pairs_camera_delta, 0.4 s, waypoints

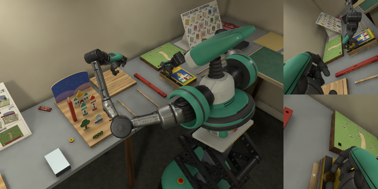R 164 -129 1540, 0 73 69, -39 -63 67, 9, tips 16 30 106, 18 64 107, 6 43 65, -9 40 58, -21 40 53. L -109 -128 1206, 16 56 81, -56 73 -39, 17, tips 17 -24 106, 17 -69 108, 7 -43 74, -10 -40 66, -21 -39 59. Base. Camera 992, 0 -73 -68

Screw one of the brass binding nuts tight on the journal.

R: position x=+0 y=+0 z=+0 rotation rx=-0.1 ry=+0.5 rz=-0.1 grip=-1 thumb thumb_x=+0 thumb_y=-1 thumb_z=+0 index index_x=+0 index_y=+1 index_z=+0 middle middle_x=+0 middle_y=+0 middle_z=-1 ring ring_x=+0 ring_y=+1 ring_z=+0 little little_x=+0 little_y=+0 little_z=-1 | L: position x=+0 y=+0 z=+0 thumb thumb_x=+0 thumb_y=+0 thumb_z=+0 index index_x=+0 index_y=+0 index_z=+0 middle middle_x=+0 middle_y=+0 middle_z=-1 ring ring_x=+0 ring_y=+0 ring_z=+0 little little_x=+0 little_y=+0 little_z=-1 | base forward=+0 left=+0 turn_left=+0.0
